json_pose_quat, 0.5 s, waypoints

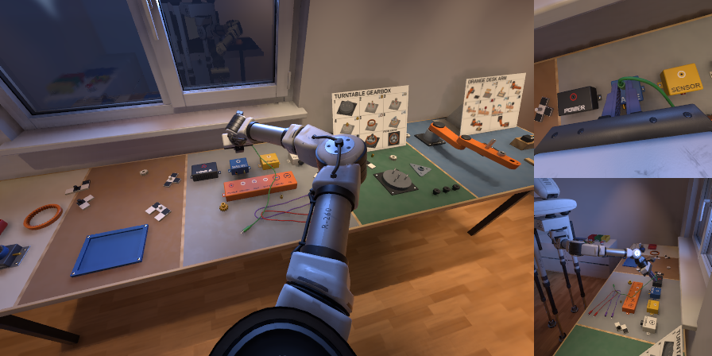R 936 260 898, 58 26 -77, 40 -92 0, 11. Base. Head 10 44. Camera 251 14 1410, 71 12 -70, 17 -98 0
{"arm": {"position": [0.936, 0.260, 0.898], "rotation": [0.071, -0.921, -0.192, -0.331], "gripper": 0.011}, "base": [0.000, 0.000, 0.000], "head": [0.174, 0.768]}

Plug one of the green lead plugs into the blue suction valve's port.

{"arm": {"position": [0.951, 0.268, 0.849], "rotation": [0.070, -0.920, -0.192, -0.334], "gripper": 0.000}, "head": [0.176, 0.769]}
